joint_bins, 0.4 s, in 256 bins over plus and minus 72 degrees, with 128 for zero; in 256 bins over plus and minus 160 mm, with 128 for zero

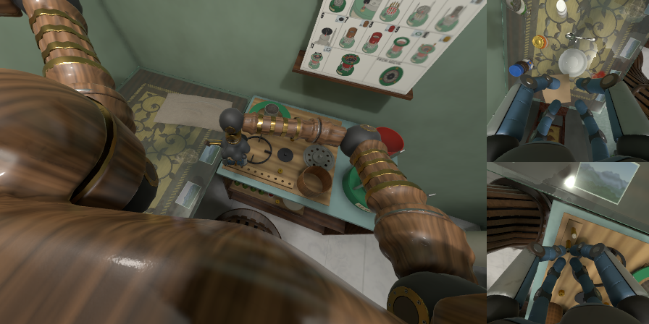R joints 3 64 -94 111 65 -96 132, 396 186 850, -1 -2 -100, 91 -42 0, 18, tips 0 -19 179, 19 0 179, 0 19 179, -19 0 179. L joints 45 99 71 116 -106 -103 -12, -7 734 1210, 0 0 -100, 88 -47 0, 50, tips 0 35 179, 35 0 178, 0 -35 178, -34 0 178. Torso joints 334. Base. Camera 91 28 1556, 39 15 -91, 37 -93 0

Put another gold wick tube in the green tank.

127 126 126 125 125 130 128 23 128 128 128 128 128 128 128 128 128 128 128 128 128 128 128 128 128 128 128 66 128 128 128 128 128 128 128 128 128 128 128 128 128 128 128 128
